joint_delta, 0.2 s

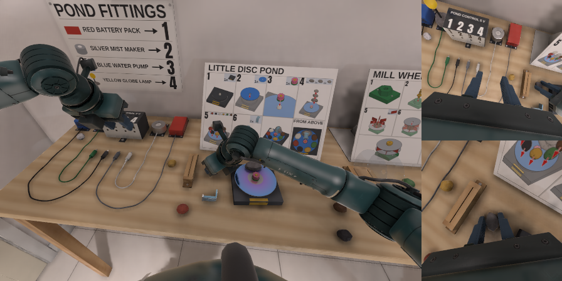R joints 59 17 -72 96 -133 73 28, 493 49 18, 35 35 -87, 71 -71 0, 28. L joints 94 71 -83 122 73 -79 -127, 472 297 180, 50 0 -87, 1 -100 0, 40. Torso joints 331. Base. Camera 113 10 467, 75 9 -66, 12 -99 0

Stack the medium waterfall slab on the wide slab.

R522502515518524527500472 B500500500
